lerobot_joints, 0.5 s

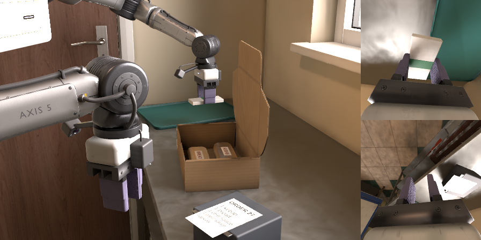R joints 44 51 -57 112 63 -95 58, 454 -273 163, 0 0 -100, 12 99 0, 30. L joints 28 78 -54 96 76 -66 50, 396 541 100, 0 0 -100, -55 84 0, 48. Torso joints 393. Base. Camera 704 -791 466, -27 91 -31, 96 28 -2
{"right_j1.pos": 44.0, "right_j2.pos": 51.3, "right_j3.pos": -56.5, "right_j4.pos": 112.2, "right_j5.pos": 63.3, "right_j6.pos": -95.2, "right_j7.pos": 58.5, "right_grip.pos": 32, "left_j1.pos": 27.8, "left_j2.pos": 78.3, "left_j3.pos": -53.6, "left_j4.pos": 95.7, "left_j5.pos": 76.1, "left_j6.pos": -66.1, "left_j7.pos": 49.8, "left_grip.pos": 51, "t1.pos": 393.2, "forward.pos": 0.0, "left.pos": 0.0, "turn_left.pos": 0.0}

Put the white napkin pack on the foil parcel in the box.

{"right_j1.pos": 44.0, "right_j2.pos": 51.3, "right_j3.pos": -56.6, "right_j4.pos": 112.1, "right_j5.pos": 63.2, "right_j6.pos": -95.1, "right_j7.pos": 58.4, "right_grip.pos": 32, "left_j1.pos": 32.1, "left_j2.pos": 72.9, "left_j3.pos": -56.1, "left_j4.pos": 111.3, "left_j5.pos": 67.4, "left_j6.pos": -74.7, "left_j7.pos": 64.2, "left_grip.pos": 47, "t1.pos": 394.4, "forward.pos": 0.0, "left.pos": -0.1, "turn_left.pos": 0.0}
